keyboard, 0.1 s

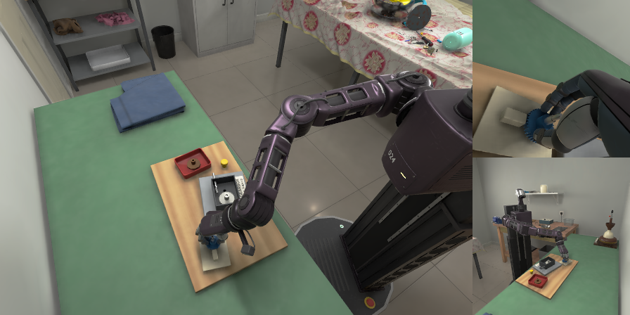R -44 682 270, -1 100 0, -99 -1 10, 21, tips 13 22 104, 20 56 105, 5 56 105, -8 33 56, -18 33 49. Camera 738, 2 77 63, 100 -3 0

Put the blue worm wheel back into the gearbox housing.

> x3 thumb 0 3 0 index 0 -3 0 middle 0 -2 0
